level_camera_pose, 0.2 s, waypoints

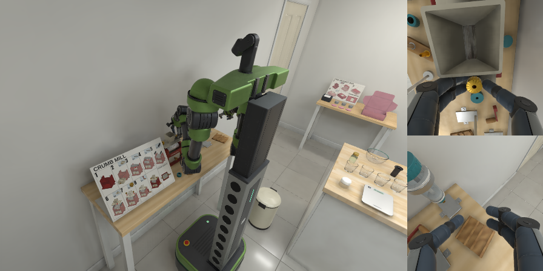R 262 784 1550, -11 77 63, 99 1 17, 36, tips 0 -27 145, 12 26 146, -12 26 146. L -105 811 1246, 0 100 1, -65 -1 76, 22, tips 0 20 144, 12 -18 146, -12 -20 146. Base. Camera 981, 6 53 84, 99 -11 0
R566696638489577563599501517036t500500500i500500500m500500500 L474703562500600501435499576022t500500500i500500500m500500500 B500500500

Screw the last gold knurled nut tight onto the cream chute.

Rt500501499i500500499 L474703562500600501422500563024t500502501i500498501
